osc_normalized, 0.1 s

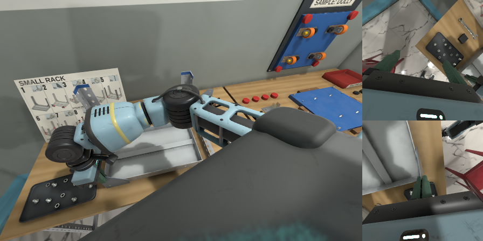R 412 111 79, -9 3 -100, -94 32 9, 2. L 406 418 242, 34 8 -94, 25 -97 1, 110. Base. Head -32 49. Camera 128 -42 577, 56 -35 -75, -53 -85 0

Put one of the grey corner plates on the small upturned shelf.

[0.000, 0.000, 0.006, 0.000, 0.000, 0.000, 0.53, 0.000, 0.000, 0.000, 0.000, 0.000, 0.000, -1.00, 0.000, 0.000, 0.000, 0.000, 0.000]
